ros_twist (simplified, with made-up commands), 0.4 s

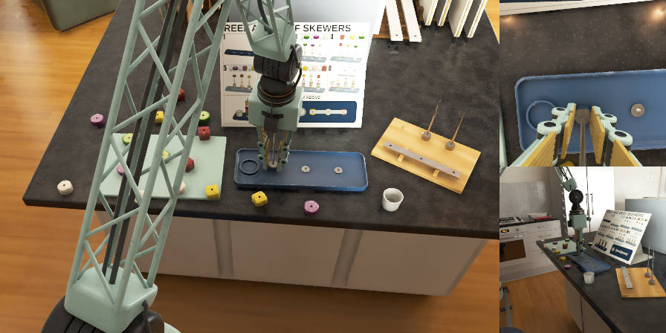R 634 -235 41, 0 0 -100, -16 -99 0, 24. Camera -220 -251 1018, 65 6 -76, 9 -100 -1

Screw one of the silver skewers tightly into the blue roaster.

twist: {linear: {x: 0.001, y: -0.002, z: 0.000}, angular: {x: 0.00, y: 0.00, z: -0.02}}
gripper: {position: 0.035}
